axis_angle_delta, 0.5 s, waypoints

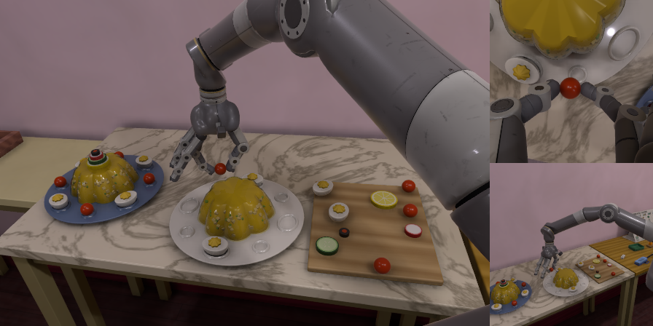R 774 154 82, 0 3 -100, 10 99 3, 26, tips 0 -28 176, 30 111 168, 0 22 178, -30 112 167. Base. Camera -33 277 592, 82 -19 -53, -27 -96 -7

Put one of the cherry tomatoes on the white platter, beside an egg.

position: 0.5 1.3 -1.6; rotation: 0.13 -0.31 0.94 1.3; gripper: 1.2; thumb: 0.0 0.3 -0.1; index: 0.0 0.0 0.0; middle: 0.0 -0.5 -0.2; ring: 0.0 0.0 0.0
base: 0.0 0.0 0.0
